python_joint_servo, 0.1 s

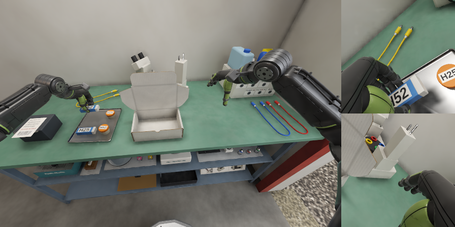R joints 68 57 -45 109 63 -74 28, 544 -252 211, 20 7 -98, 94 26 21, 96, tips 15 -12 123, 21 106 124, 4 106 125, -13 107 122, -28 104 102. L joints 80 46 -75 63 70 -58 17, 664 361 84, -1 0 -100, -100 1 1, 27, tips 16 -25 124, 21 -67 126, 4 -67 125, -13 -67 122, -28 -64 109. Torso joints 321. Base. Camera 106 -8 516, 73 -8 -68, -10 -99 0
right.servo_j([1.181, 1.002, -0.781, 1.902, 1.107, -1.299, 0.487])
right.gripper.move(0.096)
right.move_thumb(0.015, -0.012, 0.123)
right.move_index(0.021, 0.106, 0.124)
right.move_middle(0.004, 0.106, 0.125)
right.move_ring(-0.013, 0.107, 0.122)
right.move_little(-0.028, 0.104, 0.102)
left.servo_j([1.401, 0.806, -1.310, 1.092, 1.225, -1.018, 0.299])
left.gripper.move(0.027)
left.move_thumb(0.016, -0.025, 0.124)
left.move_index(0.021, -0.067, 0.126)
left.move_middle(0.004, -0.067, 0.125)
left.move_ring(-0.013, -0.067, 0.122)
left.move_little(-0.028, -0.064, 0.109)
torso.move(0.321)
base.move(0.000, 0.000, 0.000)

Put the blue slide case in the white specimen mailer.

right.servo_j([1.184, 1.002, -0.780, 1.903, 1.109, -1.302, 0.487])
left.servo_j([1.429, 0.871, -1.367, 1.338, 1.162, -1.066, 0.510])
left.gripper.move(0.012)
left.move_thumb(0.015, -0.039, 0.121)
left.move_index(0.021, -0.059, 0.123)
left.move_middle(0.004, -0.064, 0.124)
left.move_ring(-0.012, -0.064, 0.121)
left.move_little(-0.028, -0.065, 0.109)
torso.move(0.320)
